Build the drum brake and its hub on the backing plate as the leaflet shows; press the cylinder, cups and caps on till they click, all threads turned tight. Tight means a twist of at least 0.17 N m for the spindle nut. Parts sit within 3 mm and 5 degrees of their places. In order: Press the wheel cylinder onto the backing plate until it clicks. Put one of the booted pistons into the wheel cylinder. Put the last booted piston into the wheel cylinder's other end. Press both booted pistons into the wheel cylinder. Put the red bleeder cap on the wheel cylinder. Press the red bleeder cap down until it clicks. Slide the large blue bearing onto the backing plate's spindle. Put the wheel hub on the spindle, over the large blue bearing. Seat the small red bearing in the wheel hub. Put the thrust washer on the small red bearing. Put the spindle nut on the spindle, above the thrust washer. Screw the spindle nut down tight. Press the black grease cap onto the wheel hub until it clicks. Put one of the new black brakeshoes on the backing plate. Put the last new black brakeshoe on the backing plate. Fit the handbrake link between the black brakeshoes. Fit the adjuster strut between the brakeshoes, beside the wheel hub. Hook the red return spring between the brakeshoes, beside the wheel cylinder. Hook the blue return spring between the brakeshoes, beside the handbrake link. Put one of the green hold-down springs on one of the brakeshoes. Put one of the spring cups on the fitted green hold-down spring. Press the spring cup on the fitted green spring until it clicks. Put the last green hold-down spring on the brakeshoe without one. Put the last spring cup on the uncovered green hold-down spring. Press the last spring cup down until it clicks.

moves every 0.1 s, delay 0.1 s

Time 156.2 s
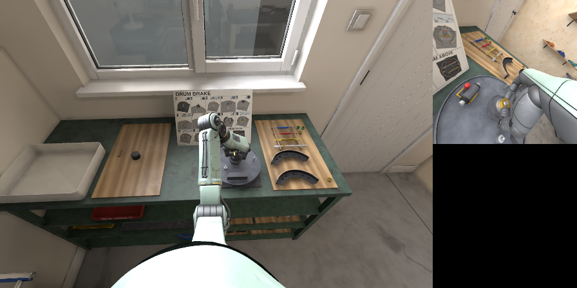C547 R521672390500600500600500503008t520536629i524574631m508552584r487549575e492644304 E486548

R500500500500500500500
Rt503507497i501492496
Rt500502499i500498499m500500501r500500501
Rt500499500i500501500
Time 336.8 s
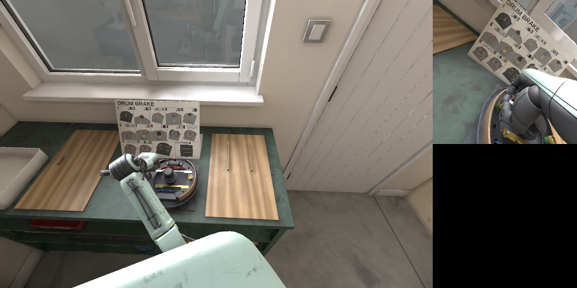C548 R423674365500600500506500600000t522549628i526561629m508554576r486552567e476651274 E570548

R505472498502500500500t496473509i495534510m500499507r500496509
R511468496504500500500t498468509i495533509m500500509r500497508
R519467493506500500500i497520503m500500506r500499506
R526468490507500499500m500500505
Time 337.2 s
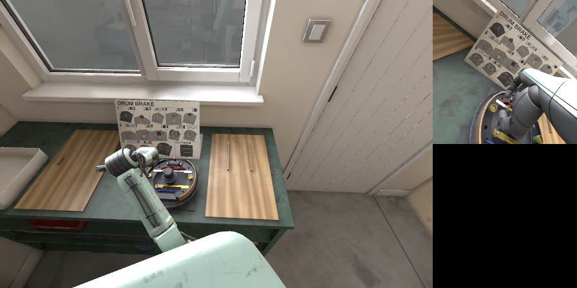C548 R425663365500600503506497600027t519525637i521591640m508553585r486548576e475650275 E570548

R530468488508500499500t499498500i500501500
R530468489509500499500i500499500
R528470489508500499500t501501500
R526473490507500499500
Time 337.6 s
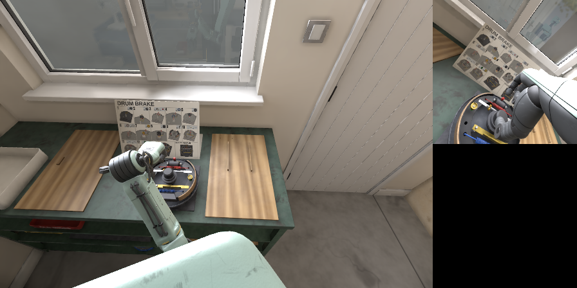C548 R437648361500599516506484599039t519516639i520596640m508553590r486548579e480654271 E570548

R521478493506500499500t501500500
R515485495505500499500
R508493497
hold
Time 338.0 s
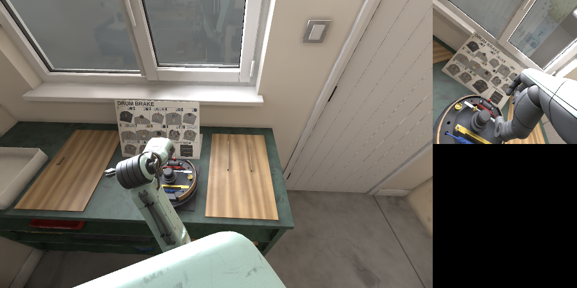C548 R446639357501597525505475597038t520517639i520596640m508553590r486548579e483656268 E570548

R500500500
hold
R501501501t500502497i500498497
R505508505498495502500t502505492i502495492
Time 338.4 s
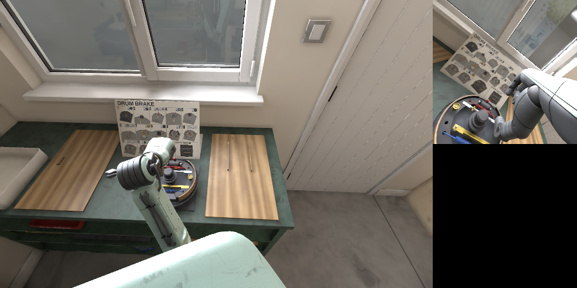C548 R447638357501597526505474596038t520517639i520596640m508553590r486548579e483656268 E570548

R511515510495490503500t502505492i502496492
R518523516493486504500t501504493i501496494
R522529519492483505500t501504497i501496498
R525534522491481505500i500496499
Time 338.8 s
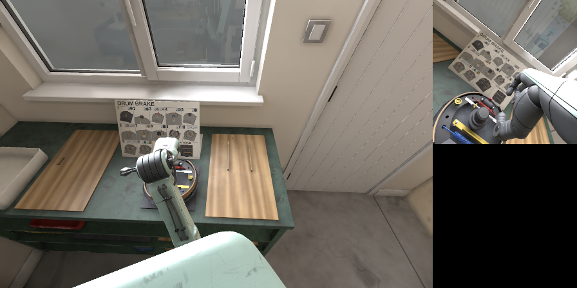C548 R451644361495598519493481598030t522522630i522590631m508553590r486548579e489657269 E570548

R528539525491481504500t501503500i501495500
R529541527491483503500t500502500i500495500
R528540526492485503500t500503500i501495500
R525536524494488502500t500504500i501495500
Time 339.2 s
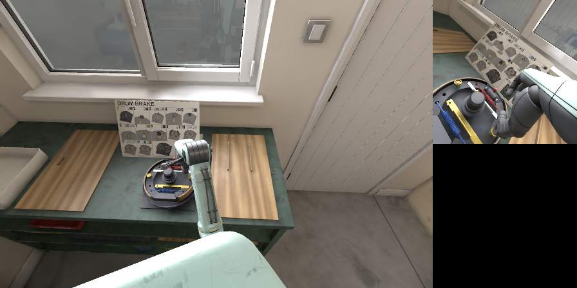C548 R462661371486599502467494594023t522526629i523584630m508553590r486548579e500656274 E570548

R522531520496491501500t500504500i500495500
R517524515498494500500t500504500i500495500
R512518510499497500500t500503500i500495500
R506509506t500503500i501495500
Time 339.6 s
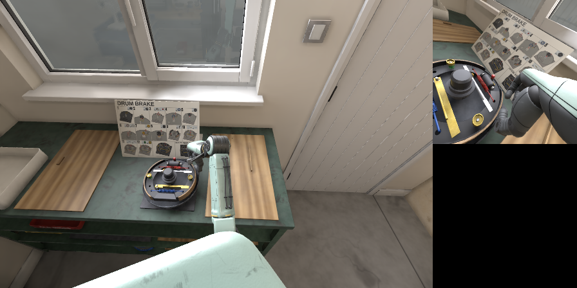C548 R472675379485599492453500588015t522531629i523578631m508553590r486548579e505654281 E570548

R502503502500500500500t500503500i501495500
Rt500504500i501495500
Rt500504500i500495500
Rt500504500i500495500
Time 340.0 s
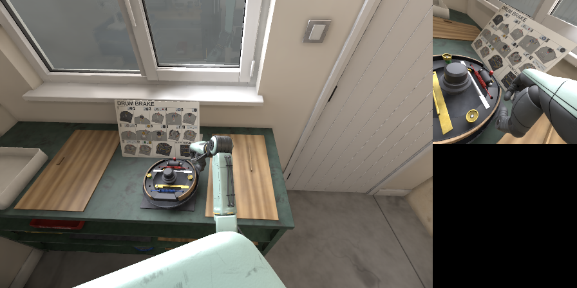C548 R473677381485598491452500588008t522535629i524572631m508553590r486548579e506653282 E570548

Rt500504500i501495500
Rt500504500i501495500
Rt500504500i501495500
Rt500505500i500497500
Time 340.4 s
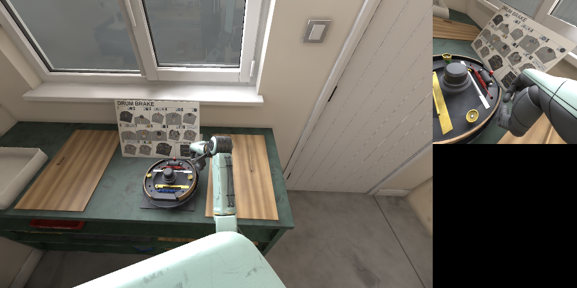C548 R473677381485598491452500588000t522540629i525565631m508553590r486548579e505653282 E570548

Rt500505500
Rt500505500
Rt500505500
R500501499t500505500
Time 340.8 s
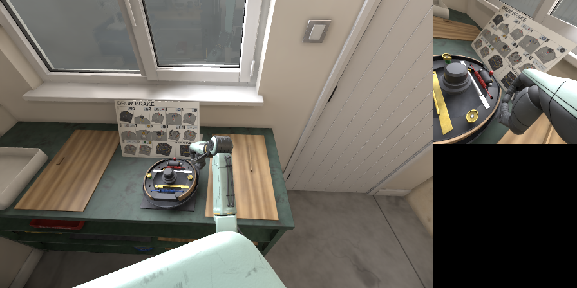C548 R473677381485598491452500588000t522545629i525563631m508553590r486548579e505653282 E570548

R500505499t500505497i501495497m500500499r500500499
R500510499t500502498i500497498m500499496r500500496
R500512499
R499511499m500500496r500500496
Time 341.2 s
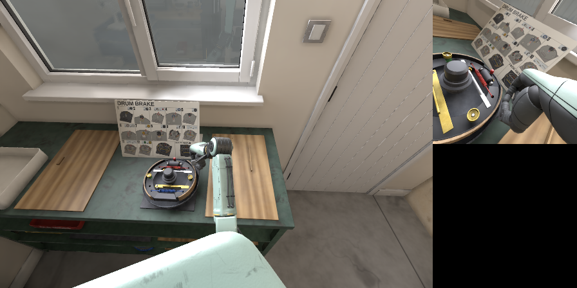C548 R473679380485598491452500588000t522548629i525563631m508553588r486548578e506654281 E570548

R498507499m500500496r500501497
R497502499
R497500499m500500498
R497500498
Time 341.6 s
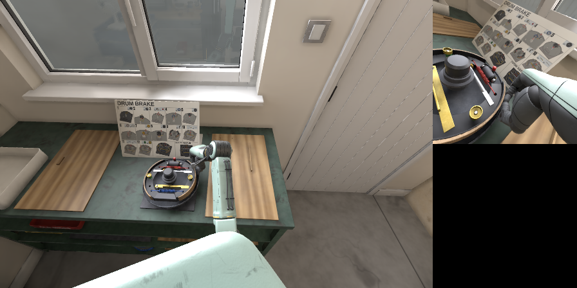C548 R472683380485598491452500588000t522547629i525563631m508552583r486549573e505654279 E570548

hold
R500500499t500501499i500499499
R503500501
R505498502
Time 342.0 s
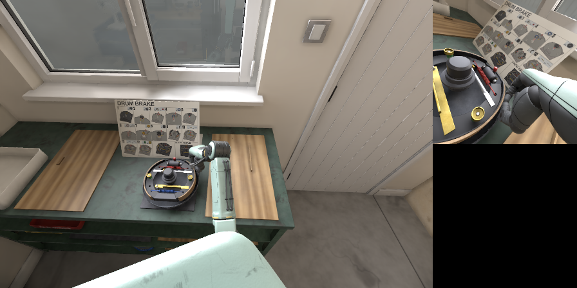C548 R472683380485598491452500588000t522547629i525563631m508552582r486549573e505654279 E570548

R504489502
R502481501
R501485501
hold
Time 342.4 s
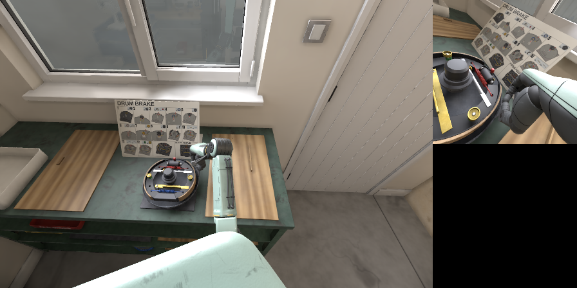C548 R473678380485598492452500588000t522547629i525563630m508552582r486549573e505654281 E570548

hold
hold
R497491500501499499500
R493484499501496498500
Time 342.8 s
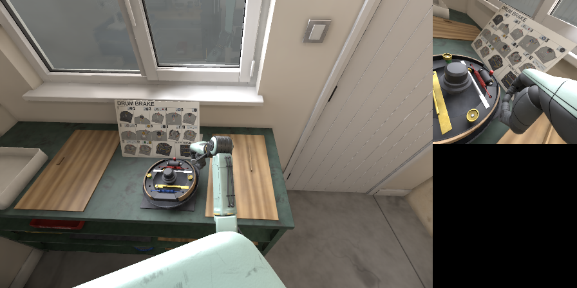C548 R473677380485598491452500588000t522547629i525563630m508552582r486549573e506653281 E570548

R483489496503490495500
R472499494505484493500
R468505492506482492500i500498499
R471508493506484493500
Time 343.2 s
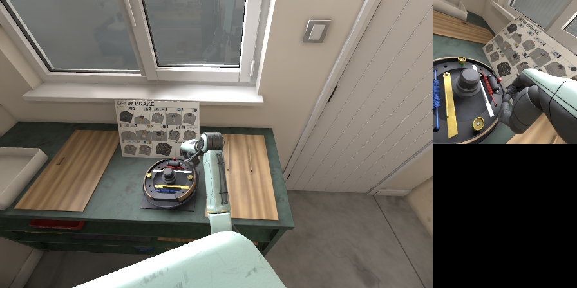C548 R465674379494600496437500578000t522547629i525563630m508552582r486549573e502652283 E570548

R483513496504490496500
R495515498
R500510499
hold
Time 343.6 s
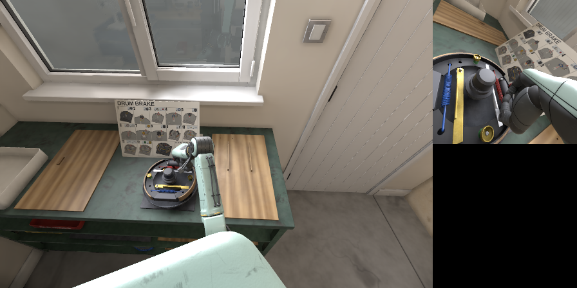C548 R459679377500600500428500570000t522547629i525563630m508552582r486549573e499653282 E570548

hold
R500500500
hold
R501503500
